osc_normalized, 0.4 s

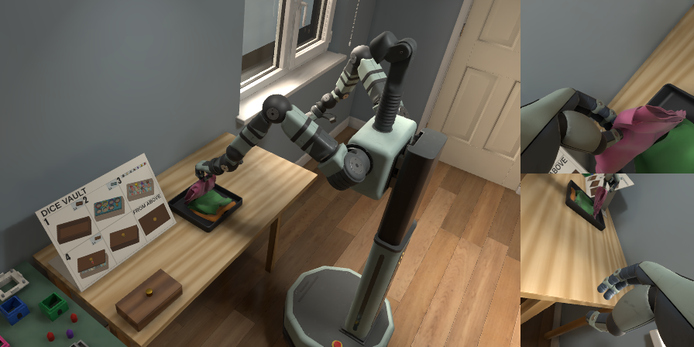R 470 -243 127, 8 14 -99, 58 80 16, 27, tips 13 20 104, 20 59 105, 5 59 105, -8 34 55. L 595 302 138, 21 1 -98, -98 0 -21, 0, tips 13 -32 104, 20 -45 105, 6 -45 105, -9 -36 47. Base. Camera -263 1276 1194, 41 -67 -62, -82 -57 8

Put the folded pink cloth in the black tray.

[0.000, 0.000, 0.000, 0.000, 0.000, 0.000, 0.33, 0.000, 0.000, 0.000, 0.000, 0.000, 0.000, 0.000, 0.000, 0.000, 0.000, 0.000, 0.000, -0.098, 0.007, -0.056, -0.012, -0.061, -0.002, 1.00, 0.000, 0.000, 0.000, 0.000, 0.000, 0.000, 0.000, 0.000, 0.000, 0.000, 0.000, 0.000, 0.000, 0.000, 0.000]
